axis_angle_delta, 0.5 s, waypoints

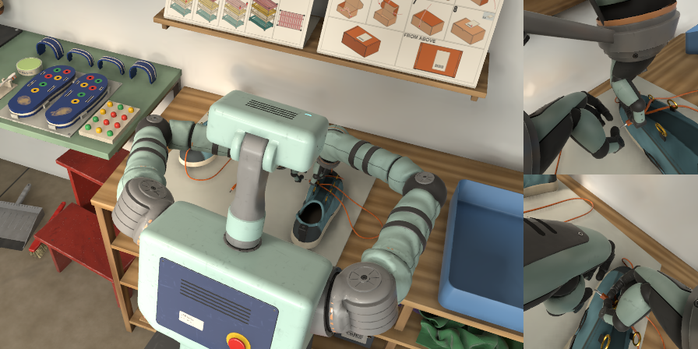R 577 19 84, -33 17 -93, 94 -1 -34, 0, tips 15 31 90, 16 45 92, 6 37 56. L 578 52 98, 10 -34 -93, -100 -3 -9, 6, tips 15 -26 91, 15 -53 92, 6 -36 62. Base. Camera -447 -247 1123, 66 28 -70, 43 -90 5

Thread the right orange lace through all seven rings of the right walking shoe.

right position: -0.8 2.2 0.1; gripper: 0.0; thumb: 0.2 1.4 -0.8; index: 0.3 -1.2 -0.8; middle: 0.0 0.0 0.0
left position: -0.9 4.1 1.1; rotation: 0.00 0.96 0.29 0.1; gripper: 0.5; thumb: 0.0 0.0 0.0; index: 0.0 0.1 -0.1; middle: 0.0 0.0 0.0
base: 0.0 0.0 0.0
